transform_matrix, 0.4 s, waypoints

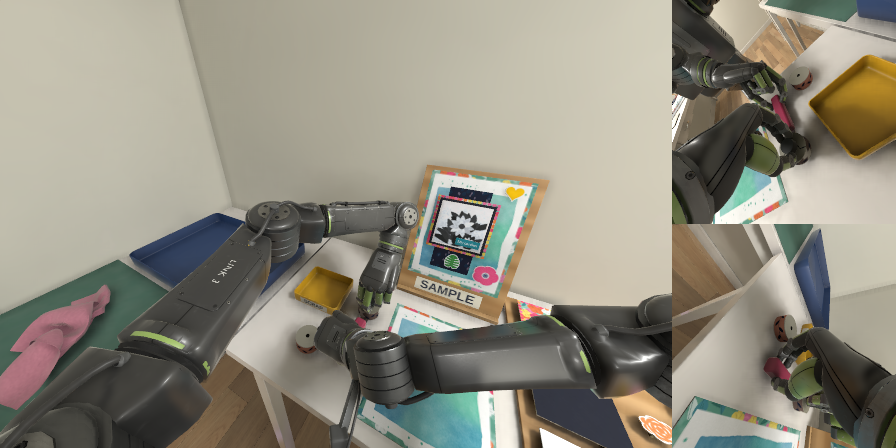R 354 160 23, 49 -3 -87, 7 100 0, 20, tips 16 27 124, 24 62 126, 6 62 125, -10 43 56, -22 42 51. L 480 148 47, 0 -1 -100, 100 -8 0, 22, tips 15 -27 124, 24 -63 126, 7 -64 126, -10 -40 67, -21 -39 60. Base. Camera 102 43 495, 76 40 -51, 47 -88 0
right matrix: -0.868 0.072 0.491 0.354 0.064 0.997 -0.034 0.160 -0.492 0.001 -0.871 0.023; gripper: 0.020; thumb: 0.016 0.027 0.124; index: 0.024 0.062 0.126; middle: 0.006 0.062 0.125; ring: -0.010 0.043 0.056; little: -0.022 0.042 0.051
left matrix: 0.075 0.997 0.002 0.480 0.997 -0.075 -0.009 0.148 -0.009 0.002 -1.000 0.047; gripper: 0.022; thumb: 0.015 -0.027 0.124; index: 0.024 -0.063 0.126; middle: 0.007 -0.064 0.126; ring: -0.010 -0.040 0.067; little: -0.021 -0.039 0.060
base: 0.000 0.000 0.000

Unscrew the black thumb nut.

right matrix: -0.869 0.072 0.490 0.354 0.063 0.997 -0.034 0.160 -0.491 0.001 -0.871 0.022; gripper: 0.005; thumb: 0.019 0.050 0.116; index: 0.022 0.048 0.121; middle: 0.006 0.054 0.121; ring: -0.011 0.042 0.056
left matrix: 0.066 0.998 0.003 0.481 0.998 -0.066 -0.014 0.148 -0.013 0.004 -1.000 0.047; gripper: 0.004; thumb: 0.016 -0.037 0.122; index: 0.023 -0.056 0.124; middle: 0.006 -0.058 0.123; ring: -0.010 -0.040 0.063; little: -0.021 -0.039 0.057
